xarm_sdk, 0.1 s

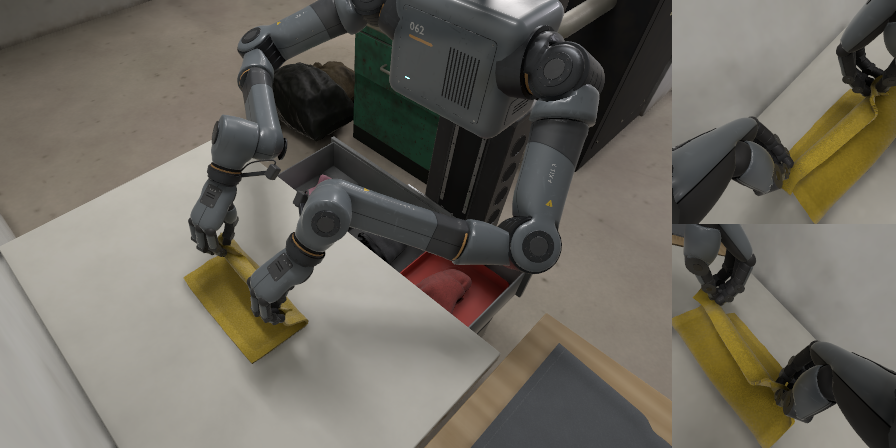R 608 -121 202, -4 0 -100, 97 24 -4, 1, tips 19 44 120, 25 62 124, 6 60 124, -13 56 121. L 625 69 215, -3 0 -100, -97 23 3, 0, tips 16 -48 119, 24 -55 123, 6 -55 124, -13 -52 121. Base. Camera 872 490 953, -46 -49 -74, -73 69 0
right.set_servo_cartesian([607.8, -120.9, 202.4, -177.8, -0.5, 103.6])
right.set_gripper_position(8)
right.move_thumb(18.5, 43.7, 120.4)
right.move_index(24.9, 61.9, 124.5)
right.move_middle(5.6, 60.4, 123.9)
right.move_ring(-13.4, 56.2, 120.9)
left.set_servo_cartesian([624.5, 68.6, 214.9, 178.5, -0.2, -103.2])
left.set_gripper_position(0)
left.move_thumb(16.0, -48.4, 119.4)
left.move_index(24.2, -54.9, 123.4)
left.move_middle(5.6, -55.2, 123.8)
left.move_ring(-13.0, -52.0, 121.3)
base.move(0.0, 0.0, 0.0)

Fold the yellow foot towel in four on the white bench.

right.set_servo_cartesian([620.6, -122.1, 189.2, -176.2, -0.3, 103.1])
right.set_gripper_position(0)
right.move_thumb(19.4, 58.9, 113.4)
right.move_index(23.8, 47.4, 119.2)
right.move_middle(5.6, 54.3, 121.1)
right.move_ring(-13.6, 56.7, 120.9)
left.set_servo_cartesian([639.3, 67.7, 199.7, 176.9, -0.1, -102.7])
left.move_thumb(19.6, -61.3, 113.3)
left.move_index(23.3, -43.3, 118.5)
left.move_middle(5.6, -49.2, 120.8)
left.move_ring(-13.2, -52.7, 121.3)
